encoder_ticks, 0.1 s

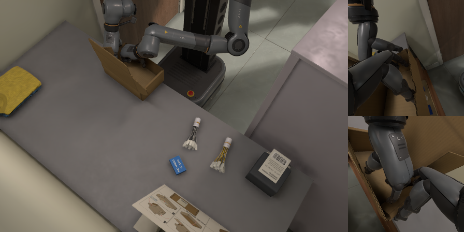R joints 16 38 -43 120 22 -75 32, 492 -92 66, -8 -6 -99, 90 43 -10, 71, tips 15 -13 121, 29 105 123, 6 43 75, -13 40 67. L joints 25 30 -48 110 57 -63 -22, 453 -40 44, -4 -9 -99, -18 98 -8, 63, tips 17 13 122, 27 -89 126, 6 -44 75, -13 -40 67. Torso joints 650. Base. Camera 1023 600 1146, -37 -26 -89, -59 81 1
2231,2476,1559,3414,2297,1194,2409,71,15,-13,121,29,105,123,6,43,75,-13,40,67,2329,2388,1507,3295,2698,1334,1795,63,17,13,122,27,-89,126,6,-44,75,-13,-40,67,650,0,0,2048

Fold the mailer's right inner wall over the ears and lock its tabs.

2235,2467,1553,3410,2288,1186,2423,67,27,-9,122,29,106,123,6,44,75,-13,40,67,2314,2389,1515,3301,2712,1361,1775,74,17,13,122,29,-111,120,6,-44,75,-13,-40,67,650,0,0,2048
